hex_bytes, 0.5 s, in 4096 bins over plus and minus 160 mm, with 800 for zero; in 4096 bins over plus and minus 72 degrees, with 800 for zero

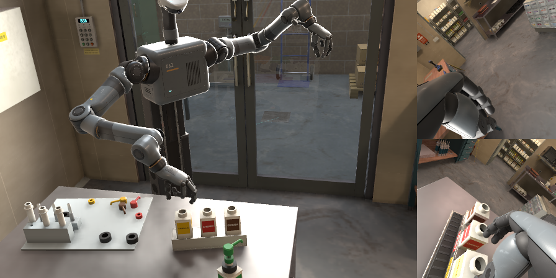R -158 839 1285, 0 100 0, 96 0 -28, 72, tips 17 2 124, 28 91 125, 6 91 125, -13 40 67. L 464 527 1892, 0 100 0, -87 0 49, 5, tips 17 -36 124, 24 -57 125, 6 -57 125, -13 -40 67. Base. Camera 1906, -3 43 90, 100 7 0

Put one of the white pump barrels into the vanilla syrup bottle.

6B52117D87F98028BA3EE800800800800800800800800800800800800800800800800800800F2F800800800800800800800800800800800800800800800
